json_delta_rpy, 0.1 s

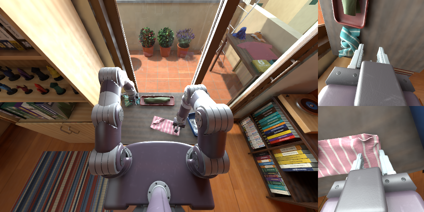R 352 -160 21, -1 1 -100, -26 -97 -1, 44. L 543 210 134, 10 1 -100, -100 0 -10, 39. Base. Head 0 57. Camera 14 0 898, 54 0 -84, 0 -100 0

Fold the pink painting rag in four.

{"right": {"position": {"x": 0.1, "y": 0.0, "z": -1.7}}}
